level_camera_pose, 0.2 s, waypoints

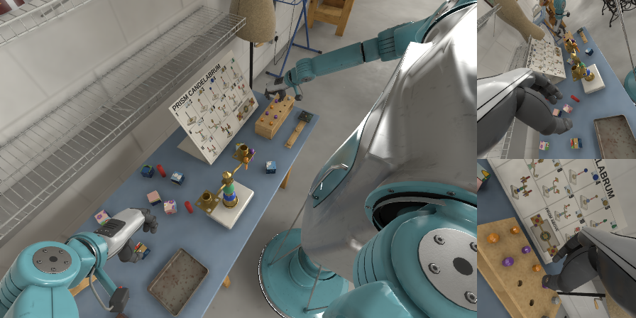R 139 745 823, 8 97 25, -95 0 31, 18, tips 15 24 124, 15 70 126, 6 44 74. L -214 512 140, 0 100 0, -21 0 -98, 40, tips 15 -19 124, 24 -74 126, 6 -74 125. Base. Camera 875, -2 83 56, 100 3 0
R535686456508597525405500531018t500500500i500500500m500500500 L446628285500600500479500402040t500500500i500500500m500500500 B500500500

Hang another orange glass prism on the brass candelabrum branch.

R534689456508597525405500531018t500499500 Lm499501500
